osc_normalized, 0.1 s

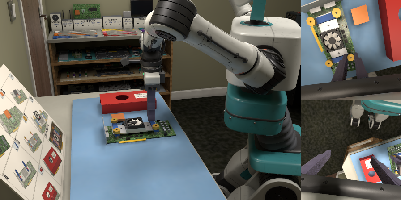R 339 -155 1126, 0 0 -100, 0 100 0, 128. L 382 146 904, 0 0 -100, 33 -94 0, 20. Base. Camera 137 1061 1393, 24 -88 -41, -97 -26 0

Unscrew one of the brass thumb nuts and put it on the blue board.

[0.000, 0.000, 0.000, 0.000, 0.000, 0.000, -1.00, 0.001, 0.004, 0.001, 0.000, 0.000, 0.328, 0.81, 0.000, 0.000, 0.000]
